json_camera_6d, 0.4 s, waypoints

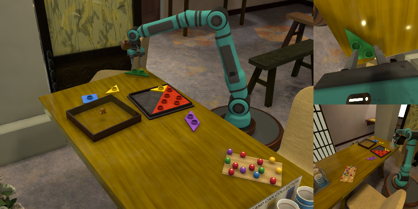R -136 -268 2337, 4 88 47, -88 25 -41, 46. Base. Camera 1041, 0 -86 -51
{"arm": {"position": [-0.136, -0.268, 2.337], "rotation": [0.478, 0.401, -0.781, -0.878, 0.254, -0.407], "gripper": 0.046}, "base": [0.000, 0.000, 0.000]}

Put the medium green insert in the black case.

{"arm": {"position": [-0.156, -0.262, 2.374], "rotation": [0.448, 0.450, -0.772, -0.894, 0.229, -0.385], "gripper": 0.046}, "base": [0.000, 0.000, 0.000]}
